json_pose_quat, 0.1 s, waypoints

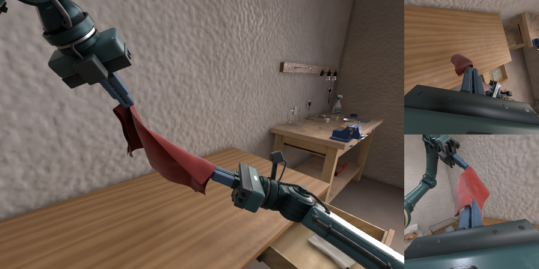R 481 35 1148, 4 94 32, 100 -5 2, 3. L 479 205 1303, 61 -17 -77, 18 -92 35, 2. Base. Head 6 17. Camera 122 9 1343, 95 10 -30, 10 -99 0
{"right": {"position": [0.481, 0.035, 1.148], "rotation": [0.557, -0.417, -0.405, -0.593], "gripper": 0.003}, "left": {"position": [0.479, 0.205, 1.303], "rotation": [0.139, 0.930, 0.145, 0.307], "gripper": 0.002}, "base": [0.000, 0.000, 0.000], "head": [0.101, 0.300]}

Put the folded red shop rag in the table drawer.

{"right": {"position": [0.482, 0.025, 1.155], "rotation": [0.524, -0.463, -0.450, -0.556], "gripper": 0.000}, "left": {"position": [0.482, 0.215, 1.278], "rotation": [0.152, 0.928, 0.150, 0.305], "gripper": 0.000}, "head": [0.101, 0.301]}
